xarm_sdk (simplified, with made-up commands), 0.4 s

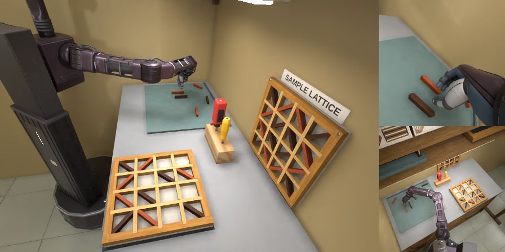R 477 -438 89, 0 3 -100, 73 68 2, 19, tips 13 24 105, 20 55 105, 6 55 105, -8 34 55, -18 32 50. Base. Camera -477 -954 614, 72 33 -61, 45 -89 5
arm.set_servo_cartesian([477.0, -438.1, 88.8, 178.9, -1.6, 132.9])
arm.set_gripper_position(203)
arm.move_thumb(12.7, 23.5, 104.7)
arm.move_index(20.0, 55.3, 105.5)
arm.move_middle(5.6, 55.4, 105.4)
arm.move_ring(-8.5, 33.8, 55.4)
arm.move_little(-18.1, 32.4, 50.1)
base.move(0.0, 0.0, 0.0)

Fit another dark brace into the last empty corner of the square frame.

arm.set_servo_cartesian([479.5, -447.3, 88.7, 178.8, -1.7, 127.3])
arm.set_gripper_position(204)
arm.move_thumb(12.4, 23.3, 104.7)
arm.move_index(20.0, 55.4, 105.5)
arm.move_middle(5.6, 55.7, 105.3)
arm.move_ring(-8.5, 34.2, 55.1)
arm.move_little(-17.7, 32.9, 49.8)
